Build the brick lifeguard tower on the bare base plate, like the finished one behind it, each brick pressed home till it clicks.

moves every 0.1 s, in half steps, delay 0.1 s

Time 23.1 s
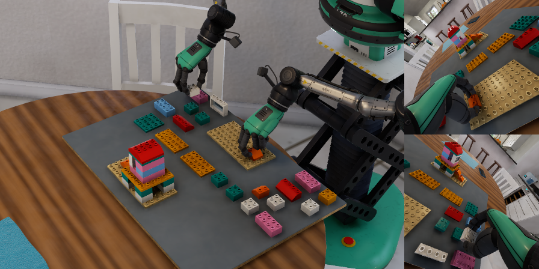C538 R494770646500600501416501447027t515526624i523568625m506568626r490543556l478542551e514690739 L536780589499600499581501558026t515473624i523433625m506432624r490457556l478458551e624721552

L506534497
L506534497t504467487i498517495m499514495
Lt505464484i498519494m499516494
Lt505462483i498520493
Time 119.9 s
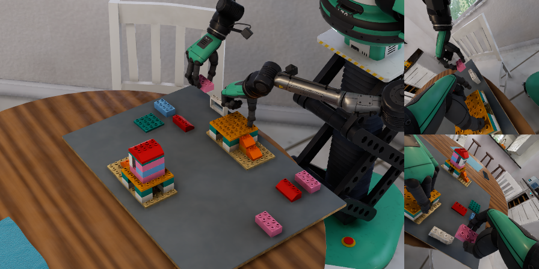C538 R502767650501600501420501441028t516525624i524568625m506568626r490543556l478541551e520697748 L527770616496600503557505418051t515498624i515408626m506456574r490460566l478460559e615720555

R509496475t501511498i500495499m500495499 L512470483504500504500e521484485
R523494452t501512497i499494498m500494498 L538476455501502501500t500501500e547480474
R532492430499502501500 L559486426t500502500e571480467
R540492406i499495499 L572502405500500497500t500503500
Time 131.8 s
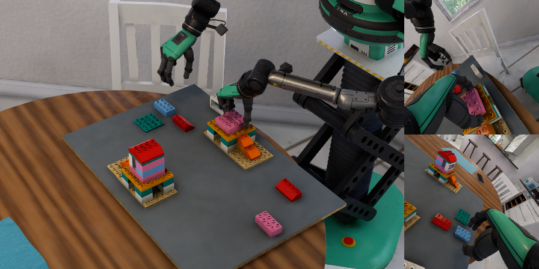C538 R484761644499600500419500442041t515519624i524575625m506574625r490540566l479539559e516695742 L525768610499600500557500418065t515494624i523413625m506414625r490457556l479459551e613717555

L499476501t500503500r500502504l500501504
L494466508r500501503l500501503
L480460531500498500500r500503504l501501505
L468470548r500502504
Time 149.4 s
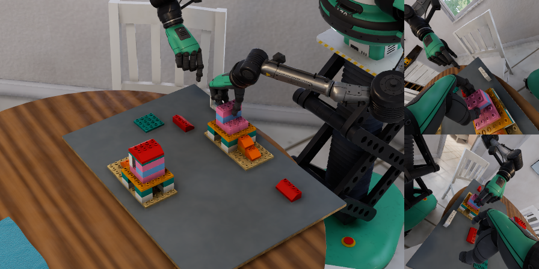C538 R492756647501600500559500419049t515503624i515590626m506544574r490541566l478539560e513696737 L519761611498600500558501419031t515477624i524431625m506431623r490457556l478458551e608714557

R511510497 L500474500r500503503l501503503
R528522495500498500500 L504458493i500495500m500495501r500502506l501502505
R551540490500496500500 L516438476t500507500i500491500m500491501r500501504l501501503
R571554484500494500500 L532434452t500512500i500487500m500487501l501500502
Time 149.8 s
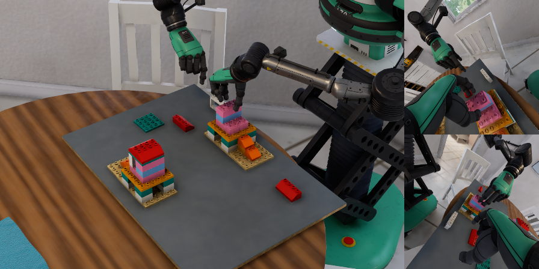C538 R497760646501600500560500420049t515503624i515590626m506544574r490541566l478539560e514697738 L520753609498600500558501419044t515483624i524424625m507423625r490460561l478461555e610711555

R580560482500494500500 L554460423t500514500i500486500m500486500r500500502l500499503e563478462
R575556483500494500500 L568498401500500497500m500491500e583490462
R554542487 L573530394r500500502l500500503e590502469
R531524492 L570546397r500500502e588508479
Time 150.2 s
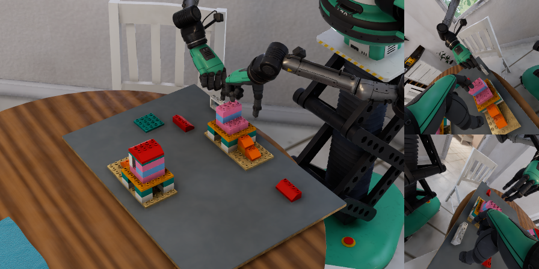C538 R512771643501600501563500422049t515503624i515590626m506544574r490541566l478539560e514701737 L532750591498600499558501419071t515496624i524410625m507410625r490460563l478460558e625709548

R513512499 L568558401500502497500r500500502e581510486
L565562404r500500502e572508491
L564568405500502497500e564508497
L562570406e555506500
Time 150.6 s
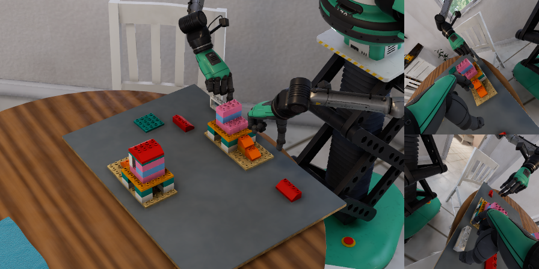C538 R513773643501600500563500422049t515503624i515590626m506544574r490541566l478539560e514701737 L546763571499600500557500418072t515497624i524410625m507410625r490460566l478461559e641711546

L558566416
L549558430
L533540451
L520526472
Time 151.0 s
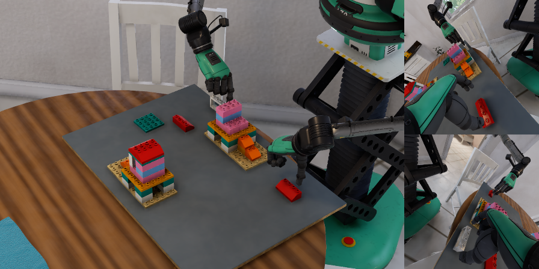C538 R513773642501600500563500422049t515503624i515590626m506544574r490541566l478539560e514701737 L556774556499600500557500418072t515497624i524410625m507410625r490460566l478461559e648712546

L509510489
hold
hold
hold
hold
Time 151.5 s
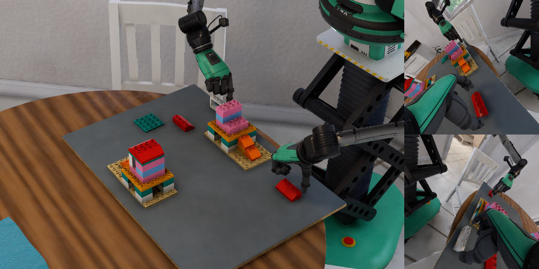C538 R513773643501600500563500422049t515503624i515590626m506544574r490541566l478539560e514701737 L557776555500600500557500418072t515497624i524410625m507410625r490460566l478461559e649712546

R503500500
R504500501 L500500500
hold
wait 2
R501524499501498501500
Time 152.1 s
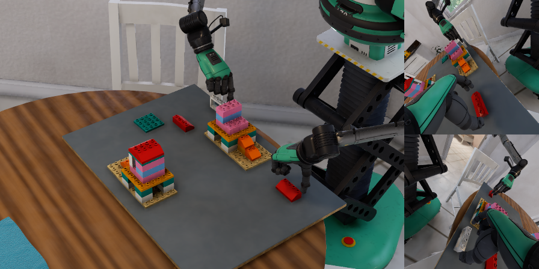C538 R514773643501600500563500422049t515503624i515590626m506544574r490541566l478539560e514701737 L557776555500600500557500418072t515497624i524410625m507410625r490460566l478461559e649712546

R500546497t500503500i500499500
R501544499t500508500i500493500
R500522500499500501500t500504500i500497500
R500506500t501518499i501483499m500500498r500500498l501500498
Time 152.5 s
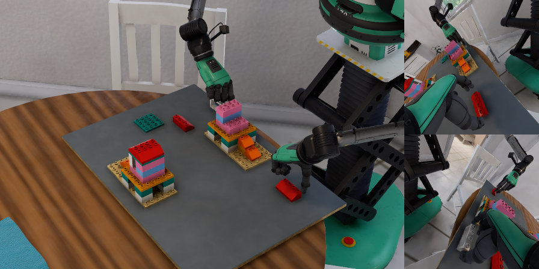C538 R514780642500600501563501423042t515508624i515586626m506544574r490541566l478539560e514704735 L557776555500600500557500418072t515497624i524410625m507410625r490460566l478461559e649712546

Rt500503500i500498500m500500501r500499500l501500500
Rt500507500i500493500m500500501
R500498500t501524497i502476497m500500498r500500498l500501499
R500486500t503541490i504460490r500500497l500500497
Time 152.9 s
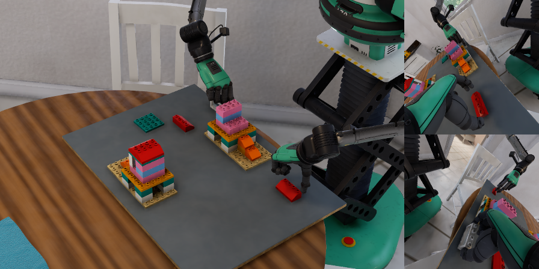C538 R514780642500600501563501423038t515510625i515584626m506544574r490540565l479539559e514704735 L557776555500600500557500418072t515497624i524410625m507410625r490460566l478461559e649712546

R501468499500502500500t504545487i505456487m500500497r500500497
R503438492500510500500t504545486i506456486m500500497r500500497l501500498e501474513
R505412485500520500500t503541489i506459489m500500497r500500497l501501498e501466513
R510394468500540500500t501534492i506465492m500500497r500500497l501501498e503466514
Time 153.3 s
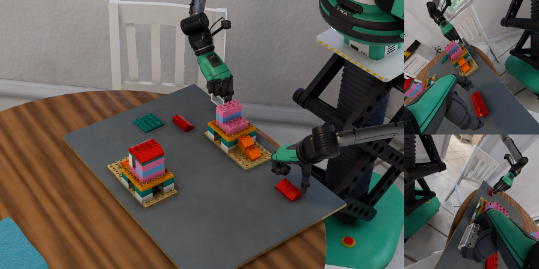C538 R514769641500600501558501418037t516512625i512584625m506544569r491540561l479540556e514699737 L557776555500600500557500418072t515497624i524410625m507410625r490460566l478461559e649712546

R515394452501558499500t500527495i505472495m500500497r500500497l500500498e499466504 L500500500
R519404440500570500500t499519497i504480498m500500497l500500498
R520422434500576500500t499513499i502486499m500500497r499501497l500500498
R522440431499582499500t499509499i501490499m500500497l500501498
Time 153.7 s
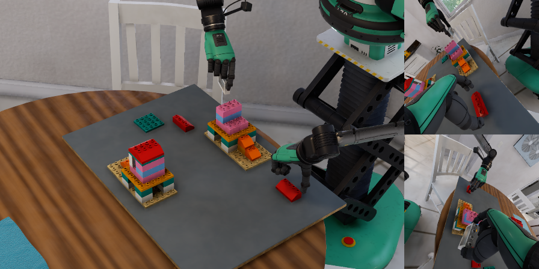C538 R517750630499600502516502401038t514511624i515584626m506544565r490540558l479540553e513693736 L557776555500600500557500418072t515497624i524410625m507410625r490460566l478461559e649712546

R521454430499584499500t500512499i501488499m500501498
R521468430499584499500t502520498i502482498r500502500l500501499
R521484430500584500500t503529495i503471495r500502500e474490392
R521506430499584501500t503532494i503468494e480498375
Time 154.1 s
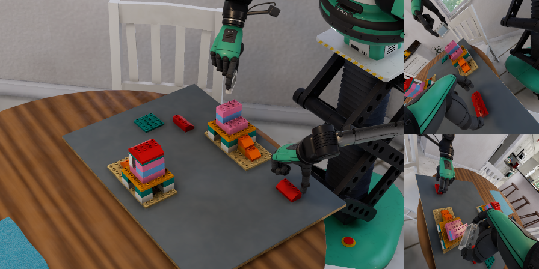C538 R522743615501600501459502409038t514511624i516584625m506545563r490542557l478541551e507691719 L557776555500600500557500418072t515497624i524410625m507410625r490460566l478461559e649712546

R520530431499582501500r500501499e491510361
R517562445500568500500t503531494i502470494 L500500500501500499500
R511580462500548500500t503530494i502471494m500500499
R505574482501526501500t503528495i502472495
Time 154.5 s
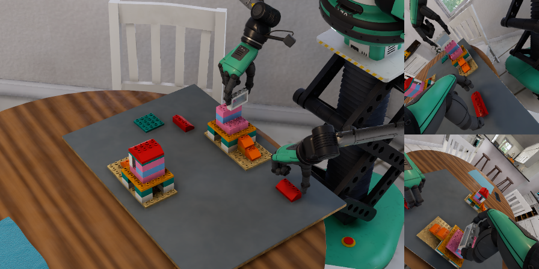C538 R525753604500600501422501438038t515511624i515583625m506545563r490543556l478541551e507696696 L557776554500600500557500418072t515497624i524410625m507410625r490460566l478461559e648712546

R503552494500512500500t502526496i502474496
R501526501t502524496i502476496
R501510501500500500500t501523497i502477497
Rt501522497i502478497
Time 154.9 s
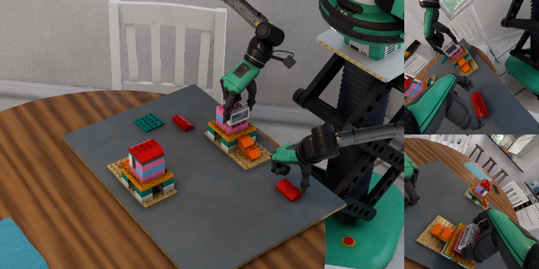C538 R525760603500600501419501442038t515511624i515583625m506545562r490543556l478541551e508699694 L557776555500600500557500418072t515497624i524410625m507410625r490460566l478461559e648712546

Ri502479497
hold
R500506500i502478497
R500512500499500499500t502524497i503476497
R500512500
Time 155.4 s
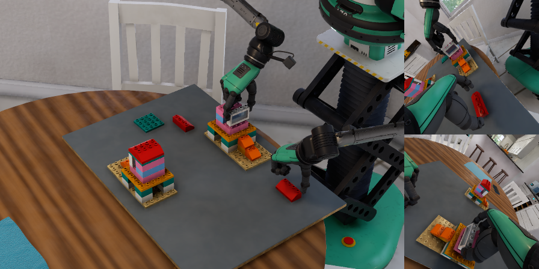C538 R525761603500600501419501441038t515511624i515583625m506545562r490543556l478541551e508700694 L557776555500600500557500418072t515497624i524410625m507410625r490460566l478461559e649712546

R501506499t502525496
R503502500t502527496i502474496
R503502503t502528495i501473495
R500502506i501472495
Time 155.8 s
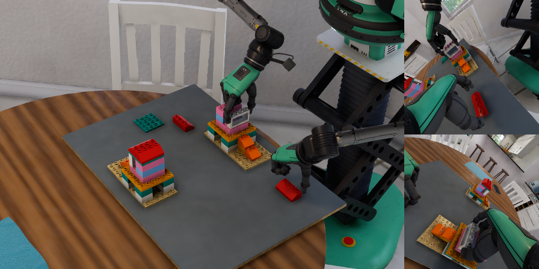C538 R525762603501600500419501441038t515511624i516583625m506545562r490543556l478541551e508700694 L557776555500600500557500418072t515497624i524410625m507410625r490460566l478461559e648712546

R497502506i502472495
R497502503i503473495
R496502499t501526496i503474496
R497502497
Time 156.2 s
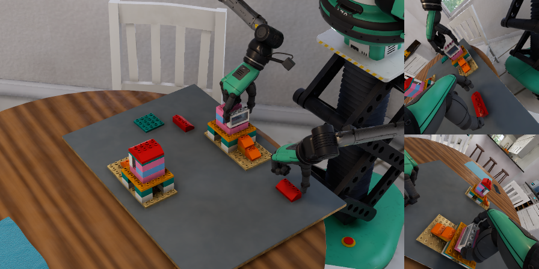C538 R525762603501600500419501441038t516511624i514583625m506545562r490543556l478541551e508700694 L557776555500600500557500418072t515497624i524410625m507410625r490460566l478461559e649712546

R499502496t501525496i503476497e500494494
R500504497t501524496
R500508500i502477497
R501520501
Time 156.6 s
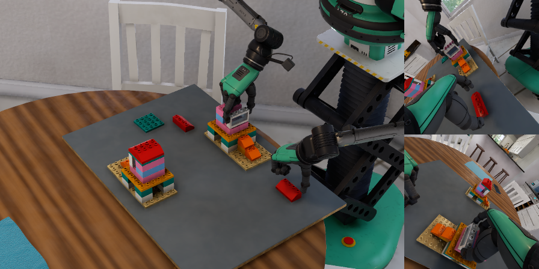C538 R525762603501600500419501441038t515510624i515583625m506545562r490543556l478541551e508700694 L557776555500600500557500418072t515497624i524410625m507410625r490460566l478461559e648712546

R501532501t502525496 L500500500
R499532501
R500526503
hold
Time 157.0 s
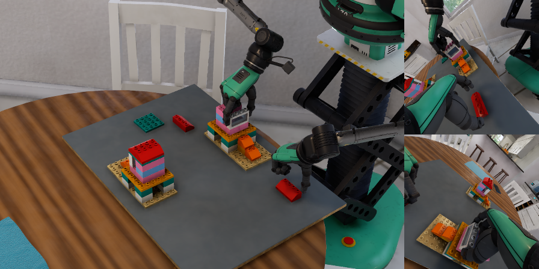C538 R525765603500600500419500442039t514510624i514583625m506545562r490543556l478541551e508701694 L557776555500600500557500418072t515497624i524410625m507410625r490460566l478461559e649712546

hold
R500510500t501519498i502482498 L497524497
R500502500500500500500t501507500i501493500 L496544496t500496500i499505500m500503500
R500500500t500499500i500501500 L496542499500502500500t500494500i499507500m500505500
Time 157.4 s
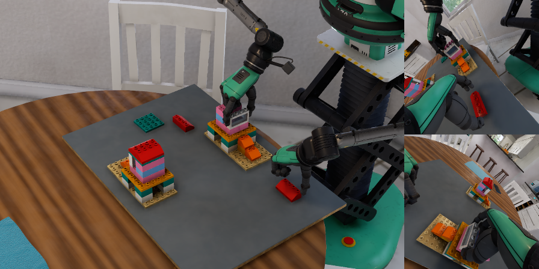C538 R525764603500600500419500442039t514510624i514583625m506545562r490543556l478541551e508701694 L557780555500600500557500418071t515496624i524411625m507410625r490460566l478461559e648714547

R500500500t500499500 L496520499t500494500m500505500
R500498500t500499500i500502500 L500506500t500495500m500505500
R500492500t500499500i500502500 Lt500491500i500505500r500500499
R500478500t500496500i500505500m500500501r500500501l500500501 Lt501481499i500510500m500507499r500500497l501500498
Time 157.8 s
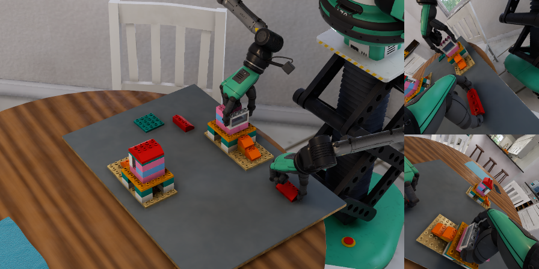C538 R525764603500600500419500442043t514507624i514586625m506545562r490543556l478541551e508701694 L557783554500600500556500417061t515491624i523416625m507415625r490460566l478461559e647715547

R499462501t500495500i500505500m500499506r500499502l500500503 L500498500500498500500t502474497i499514499m499510498
R491438503t500496500r500498506l500499503e496466510 L497488506500496500500t501479498i499512500m499508499r500500497l501500497
R480422508t501499500m500500506r500499504l501498505e494456520 L491474514500488500500t501481498m500509499r500500497
R446428522500498500500m500500506l500499503 L477452536499468501500t501485498i500510499m500507499r500500497l500500498
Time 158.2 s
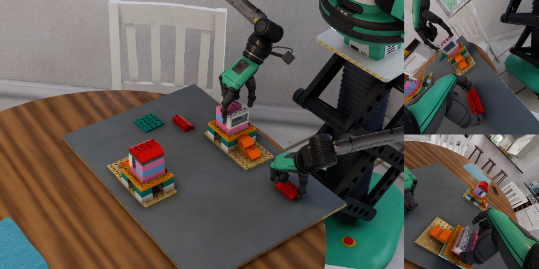C538 R523752603500600499419500441049t515503624i514590625m506544569r490541561l478540555e507695696 L556780555500600500559500420059t515490624i523417626m506416625r490460562l479461556e648714547

R410456537500496500500m500500505r500500502l500500503 L462442559500448500500t501487499i500508499m500506499r500500497l500500498
R386484543500496500500i501500500l500500502 L452436574500436500500t501488499m500505499r500500497l500499498
R382506545500496500500r500500502 L452440577500434500500t501490500i499506500m500503500l500499498
R382524545503496500500m500500501r500500502l500500501e505502562 L464454560501448501500t501491500r500499498l500499498e489484494
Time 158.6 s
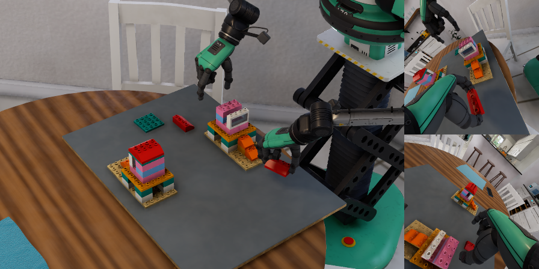C538 R503748611500600500421500439049t515503624i515590625m506544574r490541563l478540558e506693711 L547769569500600499586499450059t515491624i524417625m507416625r491460559l479460553e650710546

R386534543501496501500r500500502l500500501e506504552 L475470538501466501500t501492500i499505500m500502500
R388542542500496500500e506510541 L488486517t501491500i500506500r499498499l500499499
R392552541500496500500r500499501e505514528 L497496506500494500500t501489499i500507499m500504499
R397564541r500499501l501499501 Lt501488499r499499499l500499499
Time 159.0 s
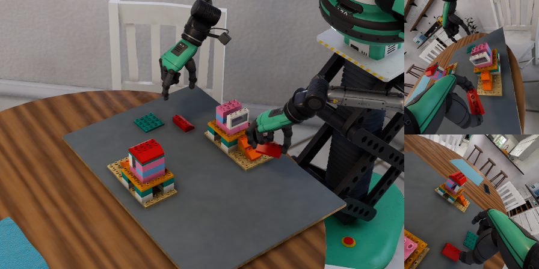C538 R479756620501600501422501437049t515503624i515590625m506544574r490541565l478540559e508695719 L544765574500600499593500464060t515491624i524417625m507416625r490458557l478459552e648709545

R406572535 Lt501487499i499508499m499505499r500499499
R429580527501498501500 Lt501488500i499507500m499504500
R453580518 Lt501490500i499506500m500503500r500499499
R477564508499498501500 Lt501491500
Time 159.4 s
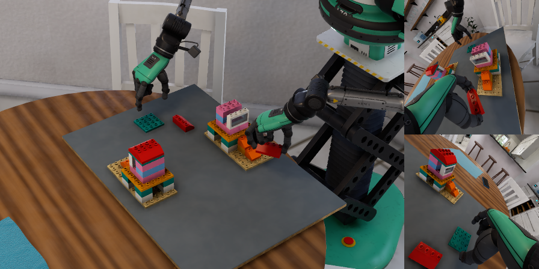C538 R464772626501600502423502436049t515503624i515590625m506544574r490540566l479539560e508700719 L544765574500600499593500464060t515491625i523417625m506416625r490457556l478458551e648709545

R491544503
R500520500 Lt501489499i500507500m500504499
Lt501487499i500508500m500505499
hold
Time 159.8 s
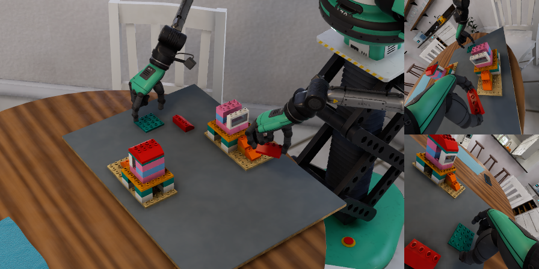C538 R463778626500600501424501435049t515503624i515590625m506544574r490540566l479539560e508703718 L544765573500600499593500464059t515491624i524417625m507416625r490457556l478458551e648709545

hold
Lt501489499
Rt500498500i500502500
Rt500494500i500507500
Rt500488500i500512499
Rt500487499i500512498
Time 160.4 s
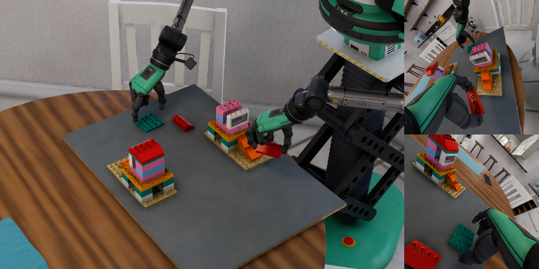C538 R463778626500600501424501435059t515497624i515598625m506544574r490540566l479539560e508703718 L544765573500600499593500464059t515491624i524417626m507416625r490457556l478458551e648709545

R500500500
Rt500496499
hold
Ri500501500
hold
Lt502489500i499506500m499503500
Rt500501500i500495501 Lt502490500
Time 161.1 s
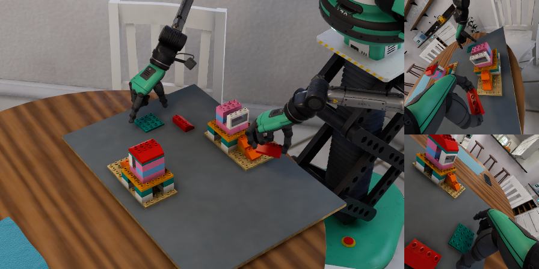C538 R463778626500600501424501435072t515488623i515606623m506544574r490540566l479539560e508703718 L544765573500600499593500464059t515491624i524417626m507416625r490457556l478458551e648709545

Rt500506501i500487502 Lt501491500
Rt500512501i500483497 Lt500490499i499507499
Rt500514501i500485493 Lt500488499i499508499m500504499
Rt500513495i500491490
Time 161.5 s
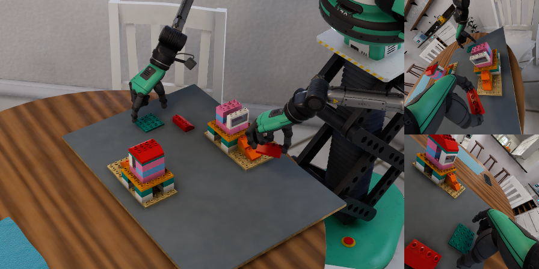C538 R463778626500600501424501435054t515497624i515589623m506544574r490540566l479539560e508703718 L544765573500600499593500464060t516491624i523417625m506416625r490457556l478458551e648709545

Rt500512489i500496493 Lt501489500i500507500
Rt500506492i500497494 Lt501490500i500506500m500503500
Rt500502494
Rt500501499i500499500 Li500507500
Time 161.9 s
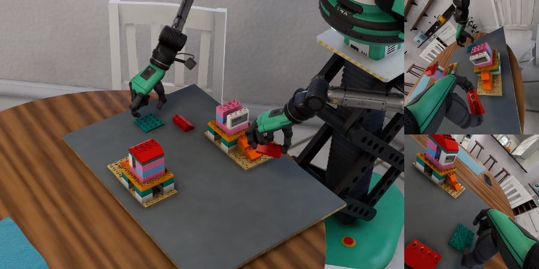C538 R463778626500600501424501435037t516510616i515581613m506544574r490540566l479539560e508703718 L544765573500600499593500464060t516491624i523417625m506416625r490457556l478458551e648709545

Rt499505498i500496500m500500499r500501499l500501499 Lt500488499m500504499
Rt500502497i499500500m500499500r500501500l500501500 Li499508499
Rt500503500i500497499m500500499l500500499
Rt500505500i501495498m500500497r500500497l500500498
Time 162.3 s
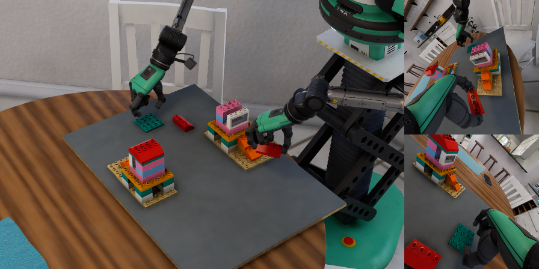C538 R463778626500600501424501435033t515514613i515579613m506543574r490541566l479540559e508703718 L544765573500600499593500464059t515491624i523417625m506416625r490457556l478458551e648709545

Rt500499498i500502499m500500501r500499500l500499500 Lt501489500i500507500
Rl500500501 Lt501490500i500506500m500503500
Rm500500502
Lt500489500i499507500
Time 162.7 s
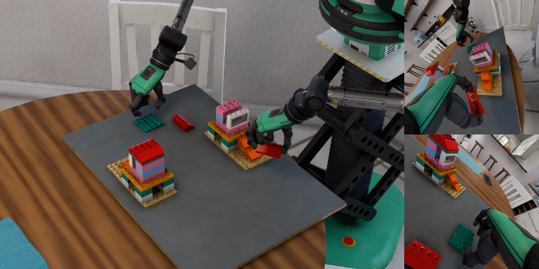C538 R463778626500600501424501435033t515513611i515580611m506543574r490540565l479539559e508703718 L544765573500600499593500464060t515491625i523417625m506416625r490457556l478458551e648709545

Lt501486499i499509499m500505499
R501500501 Lt501485498m500506499
Lt501483498i500510499
Lt501485499i500509500
Lt501488500i499508500m500504500
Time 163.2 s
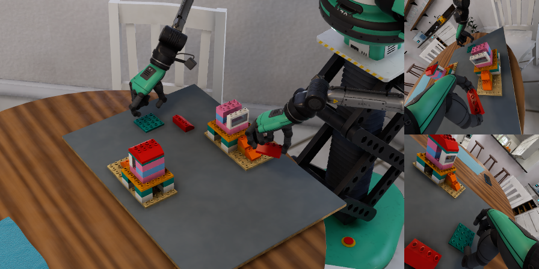C538 R463778626500600501424501435035t515513611i515581611m506543574r490540566l479539559e508703718 L544765573500600499593500464059t515490624i524417625m506416625r490457556l478458551e648709545

Lt501490500i499506500m500503500
Lt501491500
R500498500500502500500 Lt501490499i500507499
Lt501486499i500508499m500505499
